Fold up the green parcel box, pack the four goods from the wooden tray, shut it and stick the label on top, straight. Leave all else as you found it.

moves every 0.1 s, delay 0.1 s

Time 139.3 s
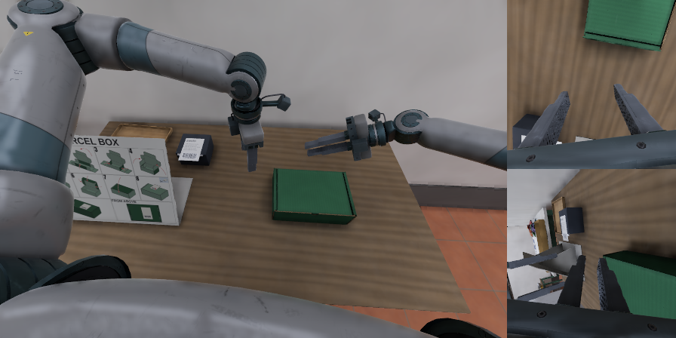C554 R543618354414548515544586473020e654562280 L496616344500600506527506404072e415536347 E509554

R445499493495507505500e483495527 L440493530499491500500
R445500492495508505503 L440494529499491500500
R446499493495508505500 L439495528499491500500e451500473
R446499493495507504503 L439496527499491500500e454500472
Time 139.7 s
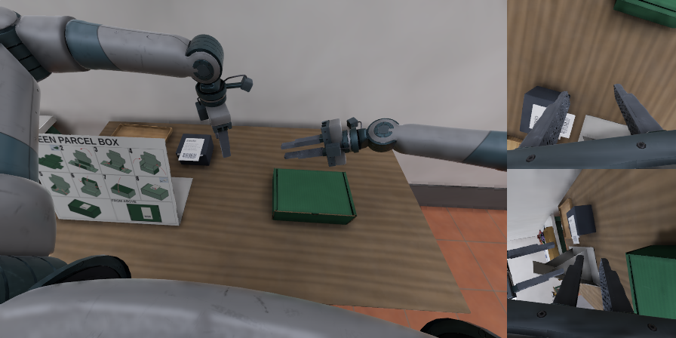C554 R524618351412544519536586464026e649561290 L475614355500600504537504407072e394536339 E509554

R446499493496507504500 L438497525500491500500
R446500492495507504503 L437497523500491500500
R446500492495508505500 L436499521500491501500
R447500493495508505504 L436499520499491501500
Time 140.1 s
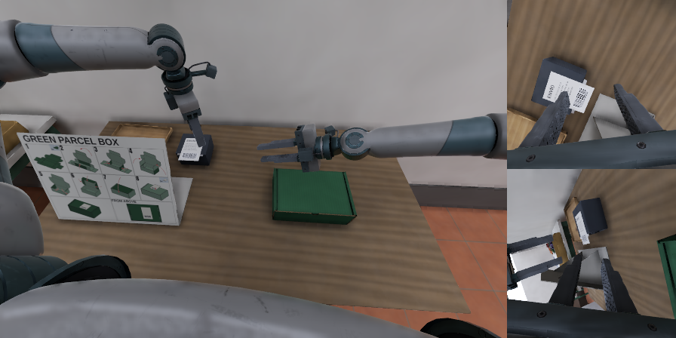C554 R505618349412541524528586456032e638554303 L454613364500600503547503412072e378537328 E509554

R447501494495508504500 L436500519499492500500e470504472
R447502495495508504503 L436500519499491500500
R447505498495508504500 L436500519499491500500
R447507501495508505504 L436500518499491500497
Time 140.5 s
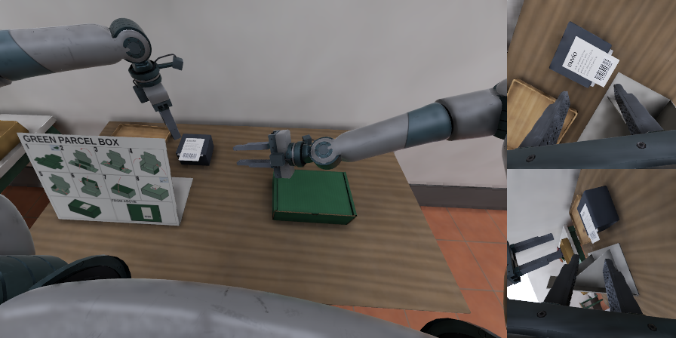C554 R484618347413537531517584448039e615549320 L429613372500600501557501418072e364539315 E509554

R449511506495508505500 L437500518500491500500
R450515510495508505503 L439500517500492501500e484503480
R453519514495508504500 L450500515500493501500e490501487
R455521518495508504503 L463499511500495501500e494500492
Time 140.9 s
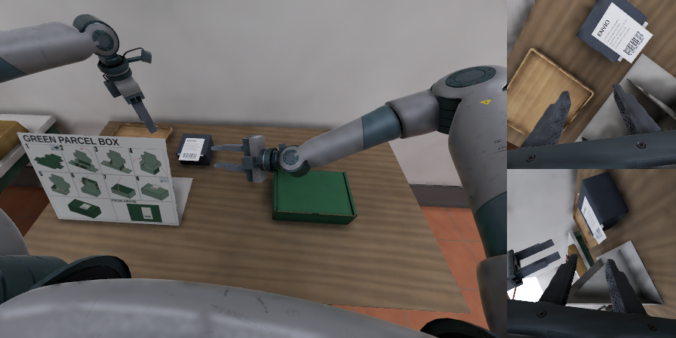C554 R466623351414535537508581441046e597556328 L408613378501600500565500424069e358541308 E509554

R458522520495507505500 L479499506
R462522520496507505500 L491499502
R471519516497506503500
R480512511498504502500
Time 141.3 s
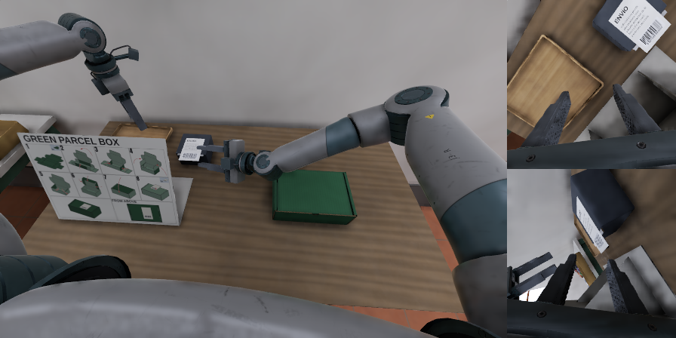C554 R454630357415533541499578437049e586565330 L402613379500600500567500426069e358541307 E509554

R489507505
hold
R500500500500501500500
hold
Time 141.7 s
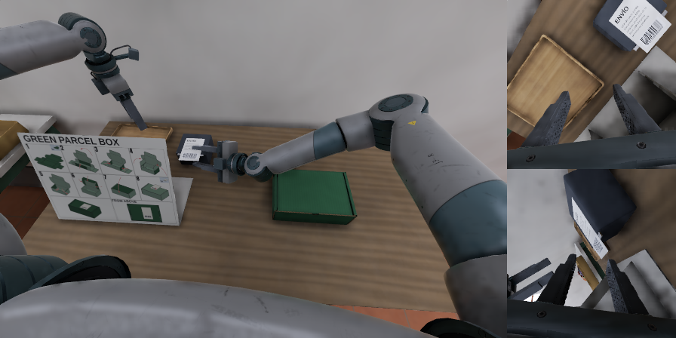C554 R449633359416532543497577436049e580570330 L402613379500600500567500426069e358541307 E509554

hold
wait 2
R501500499 L502499499
R502500499 L503499499
hold
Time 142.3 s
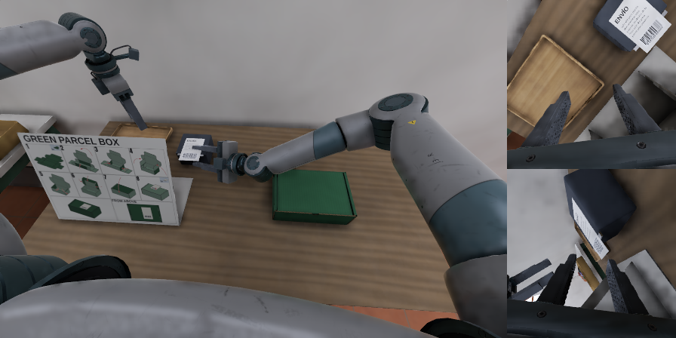C554 R450633359416533543497577436049e580570330 L402613380500600500567500426069e358541307 E509554

hold
hold
hold
R495502501
R490504504
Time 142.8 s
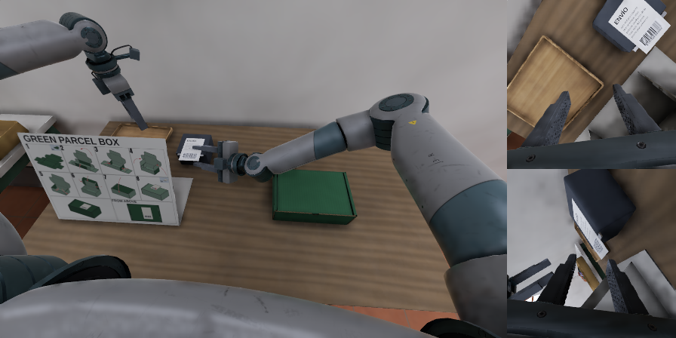C554 R449633359416533543497577436049e580570330 L403613380500600500567500426069e358541307 E509554

R482506507
R479507509
R479507509
R484506508
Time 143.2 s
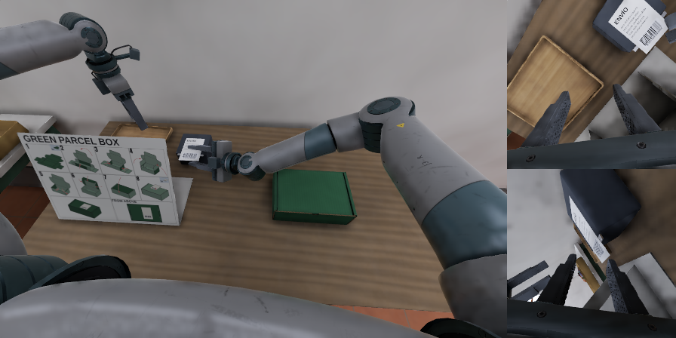C554 R443635362416533543497577436049e574573331 L403613380500600500567500426069e358541307 E509554

R491504505
hold
R499500500
hold
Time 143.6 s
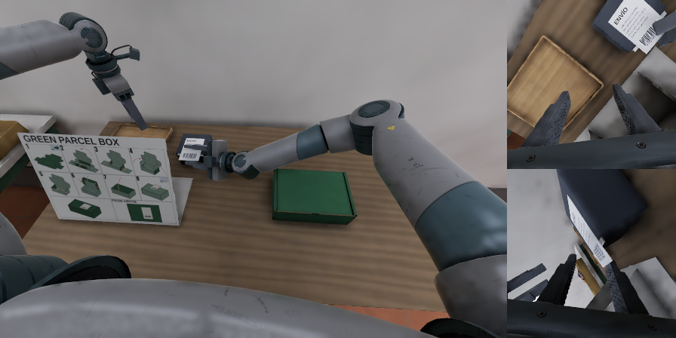C554 R440636364416533543497577436049e571574331 L403613380500600500567500426069e358541307 E509554

hold
R501499499500500501460
R501499499500500501460
R501500499500500500460
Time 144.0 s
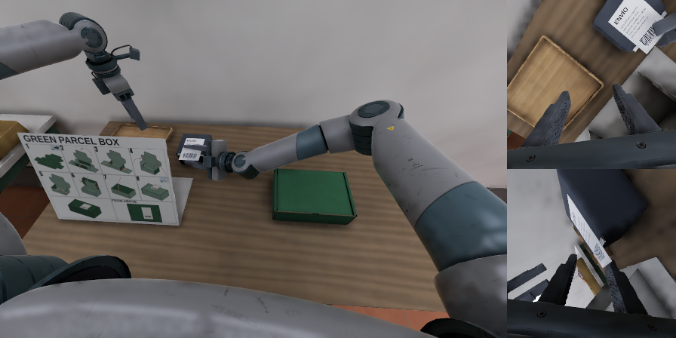C554 R440636363416532543496576436016e571575330 L403613380500600500567500426069e358541307 E509554

R501499501501500500484
hold
R500500499500500500500
R500495499
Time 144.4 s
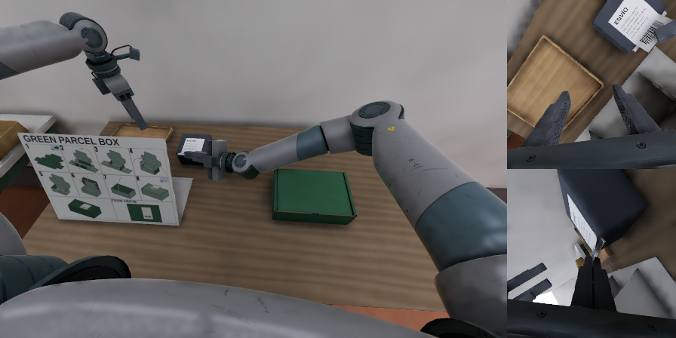C554 R440636364416532543496577436000e572574330 L403613380500600500567500426069e358541307 E509554

R500486499
R500471499
R500454499
R505443498e500437507
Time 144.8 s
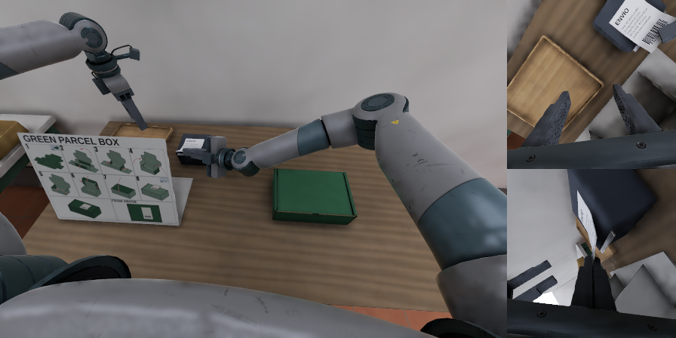C554 R440628364416532543496577436000e572566332 L403613379500600500567500426069e358541307 E509554

R512440495e505428505 Le501499501
R526451490e514432500
R542471485e533456495
R555486481e548476492 L501498499
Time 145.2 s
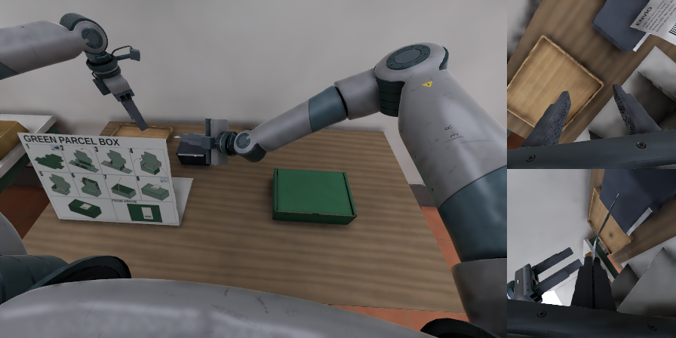C554 R445612362416532543497577436000e573548333 L403612379500600500567500426069e358540307 E509554

R562496479e559494488
R564500478e562500485
R563503477
R563501478
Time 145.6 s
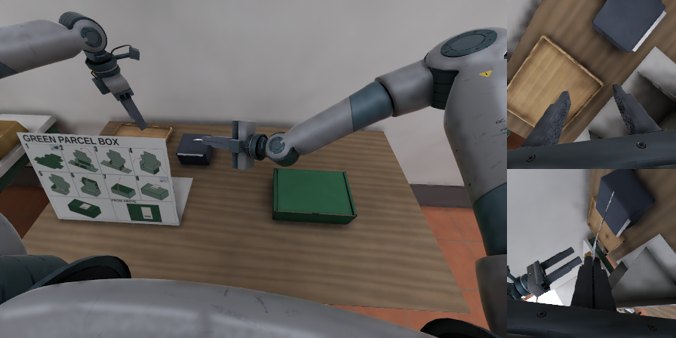C554 R469610354416532543496577436000e596541328 L402612379500600500567500426069e358541307 E509554

R563502477
R564502477
R563503477
R563502478
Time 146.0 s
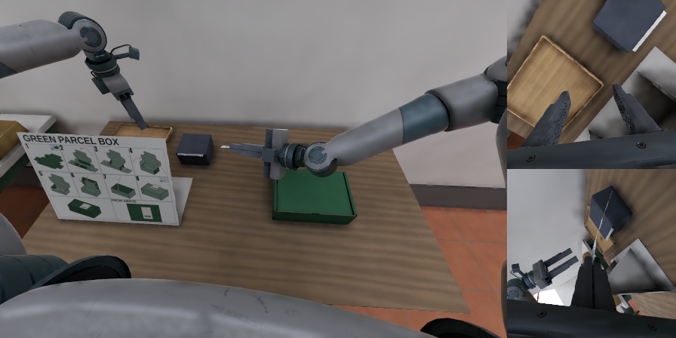C554 R488610348416532543496577436000e613543321 L402612379500600500567500426069e358541307 E509554

R563502478
R563502478
R563502477
R562502477
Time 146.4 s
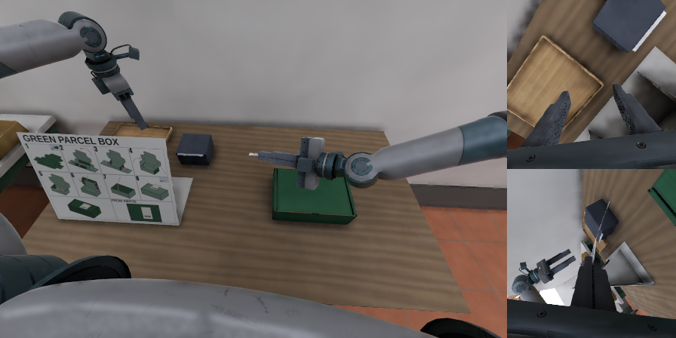C554 R512611340416532543496577436000e642547299 L402612379500600500567500426069e357541307 E509554

R562502477
R559501479
R553501481
R547501483
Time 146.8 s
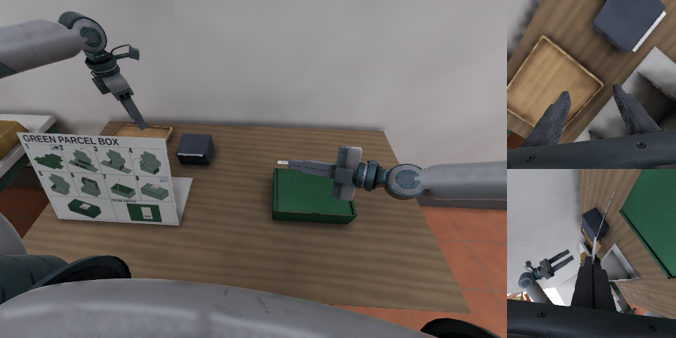C554 R531611333416532543496577436000e656551279 L402612380500600500567500426069e357541307 E509554

R541502485
R536503487
R532503488
R530502489
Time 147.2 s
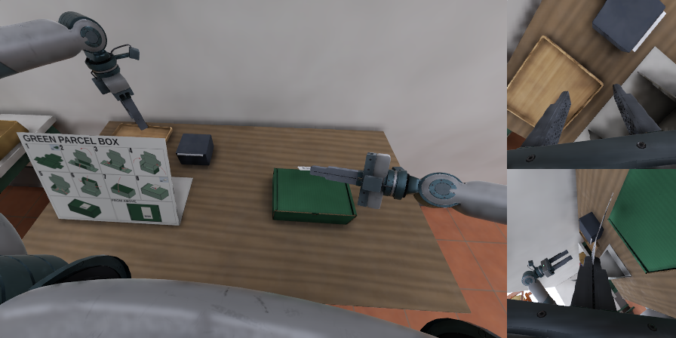C554 R545612329416533543497576436000e666561254 L402612380500600500567500426069e357541307 E509554

R527504490
R522509491
R516511494
hold
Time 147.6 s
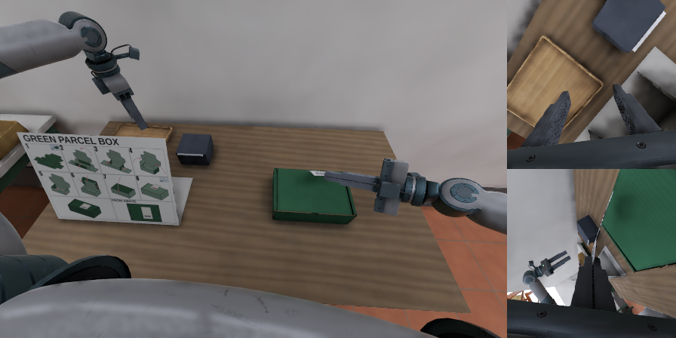C554 R555615325416532543497577436000e668568238 L402612380500600500567500426069e357541307 E509554

hold
hold
hold
R500500499
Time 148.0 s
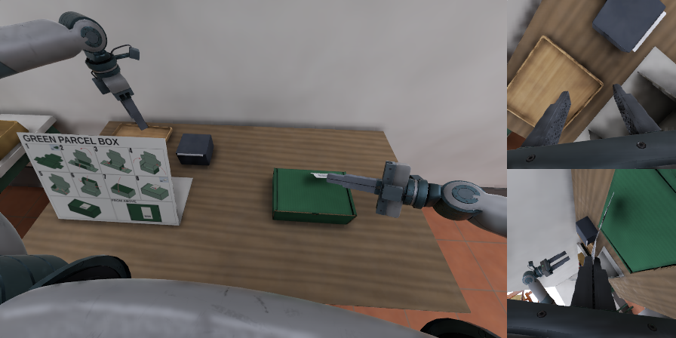C554 R556616325416532543497577436000e668568237 L402612380500600500567500426069e358541307 E509554

R500501499
R499505499
R498509498
R498511498
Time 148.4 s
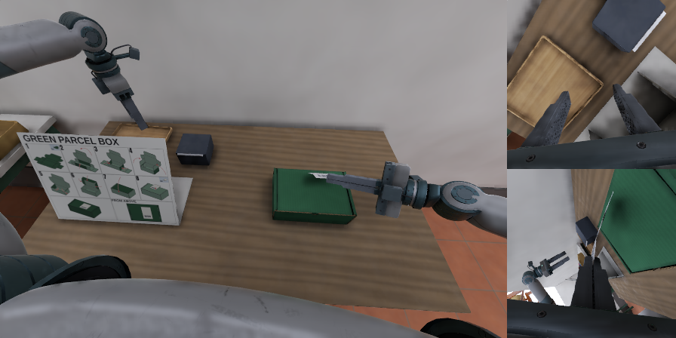C554 R555617325416532543497577436000e668569237 L402612380500600500567500426069e358541307 E509554

R499512497
R500512495
R499513491
R499513489
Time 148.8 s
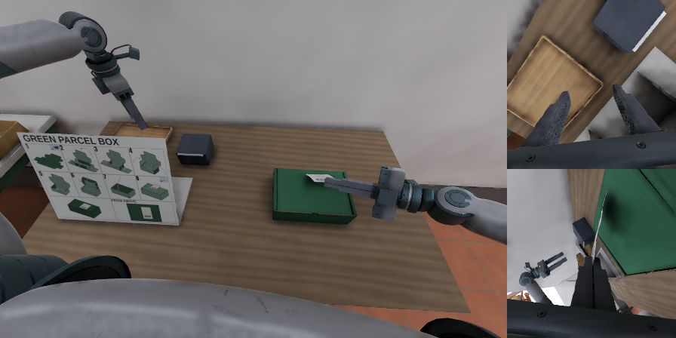C554 R555620324416532543496577436000e667571237 L402612380500600500567500426069e358541307 E509554

R499514487
R500515488
R500515489
R500516491
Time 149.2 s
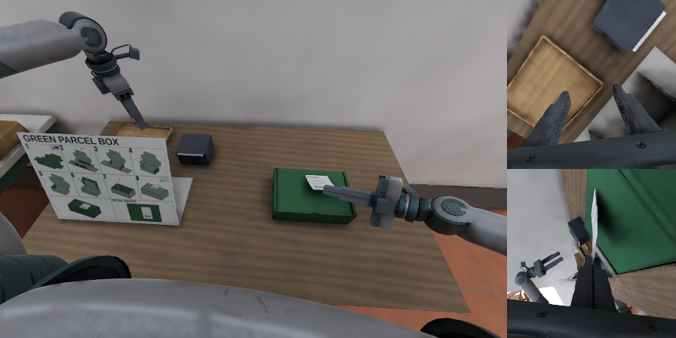C554 R555626320416532543496577436000e667574234 L402612380500600500567500426069e358541307 E509554

R499516492
R499518492
R499519493
R500515495
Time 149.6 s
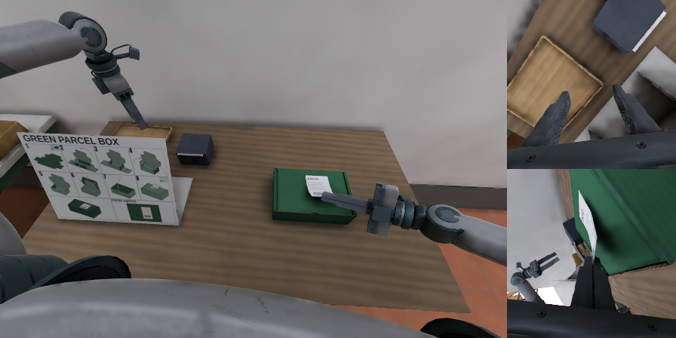C554 R555631318416532543496577436000e666577233 L402612380500600500567500426069e358541307 E509554

R500508497500500500514
hold
hold
hold
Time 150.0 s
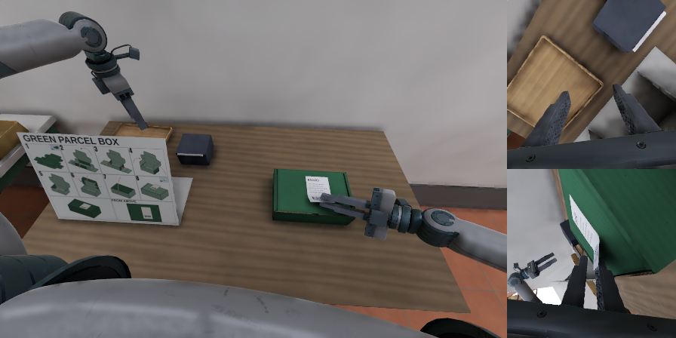C554 R555634317416532543496577436014e666579232 L402612380500600500567500426069e358541307 E509554

R502499499
R509497495e501497489
R517493491500500499500e503490481
R525489488500497495500
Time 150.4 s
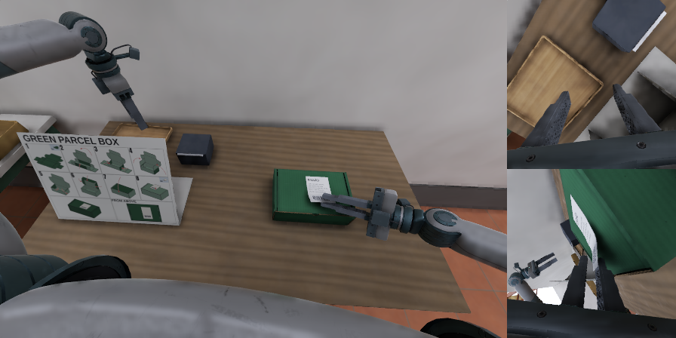C554 R556633316416532543496577436014e666579231 L402612380500600500567500426069e358541307 E509554

R527485491501493491503
R521486498501490486500
R511489504501488483504
R504492508501487481500
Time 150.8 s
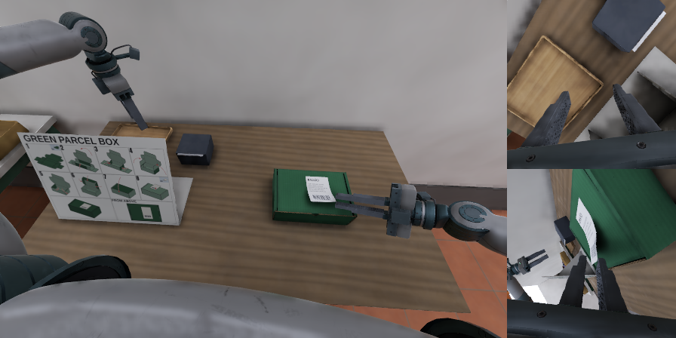C554 R564628315417544535514577437018e668569228 L402612380500600500567500426069e358541308 E509554

R501493511501486480500
R500495512501487480500
R499496512500487481500
R498498512500487481503
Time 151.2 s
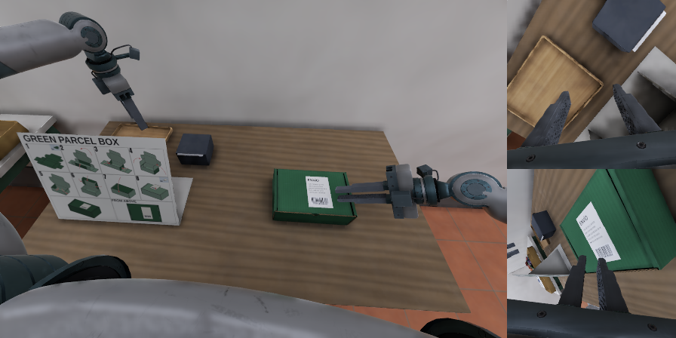C554 R564626318425562523541571442018e668569238 L402612380500600500567500426069e358541307 E509554

R498499512501487481504
R497501513501487480500
R496501512501487480500
R495502512501487480500
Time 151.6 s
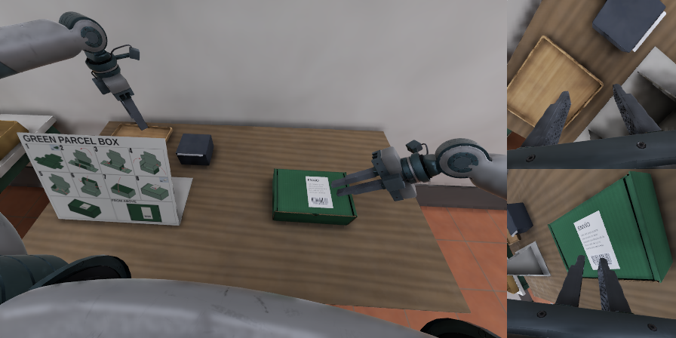C554 R564626323436576514562561450022e665571249 L402612380500600500567500426069e358541307 E509554

R494503512501487481503
R493504513501486481500
R493505513501486481500
R493505513501486480500
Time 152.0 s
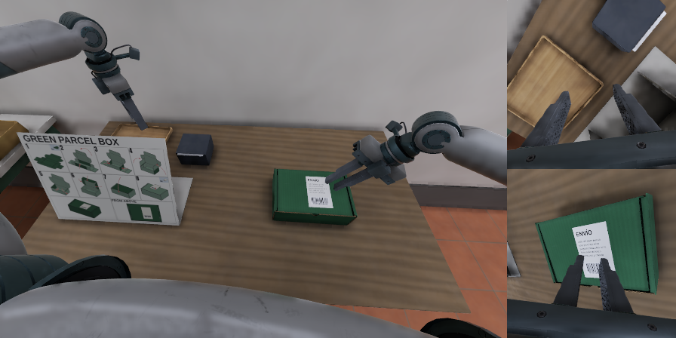C554 R561628328456590505583542464025e657572272 L402612380500600500567500426069e357541307 E509554

R494505513501487480503
R494504513501487480500
R494504513501487481500e467491549
R494504513501487481500e466489547
